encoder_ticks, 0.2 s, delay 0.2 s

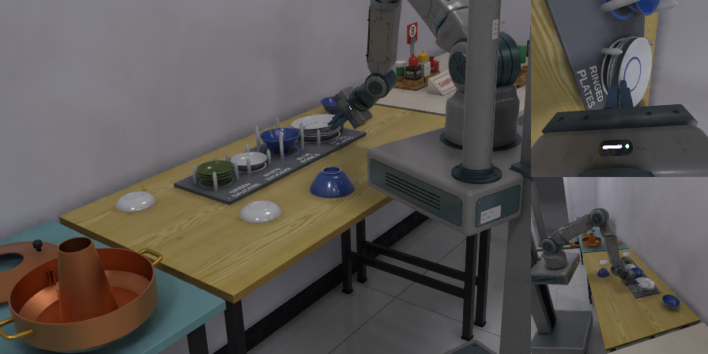R joints 8 54 -3 113 -38 -39 -77, 657 -32 56, 71 23 -67, 63 22 75, 3. Torso joints 572. Base. Camera -896 1017 679, 82 -43 -38, -49 -87 -8
2138,2659,2009,3333,1617,1610,1175,3,572,0,0,2048

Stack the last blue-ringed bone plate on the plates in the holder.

2141,2661,2010,3333,1614,1604,1174,18,572,0,0,2048
